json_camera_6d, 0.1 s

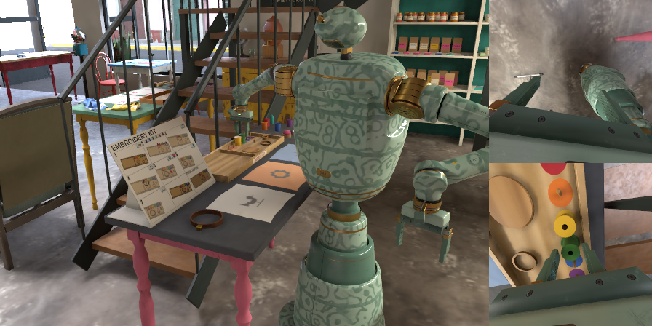R -13 -151 2202, 2 94 35, -91 -12 38, 44. L 478 233 1163, 2 94 35, -70 -23 67, 110. Base. Camera 1520, -2 -94 -35
{"right": {"position": [-0.013, -0.151, 2.202], "rotation": [-0.403, 0.327, -0.855, -0.915, -0.124, 0.384], "gripper": 0.044}, "left": {"position": [0.478, 0.233, 1.163], "rotation": [-0.713, 0.254, -0.653, -0.700, -0.235, 0.674], "gripper": 0.110}, "base": [0.000, 0.000, 0.000]}

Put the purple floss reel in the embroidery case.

{"right": {"position": [-0.013, -0.178, 2.186], "rotation": [-0.419, 0.325, -0.848, -0.908, -0.130, 0.399], "gripper": 0.047}, "left": {"position": [0.478, 0.233, 1.163], "rotation": [-0.714, 0.254, -0.653, -0.700, -0.235, 0.674], "gripper": 0.110}, "base": [0.000, 0.000, 0.000]}
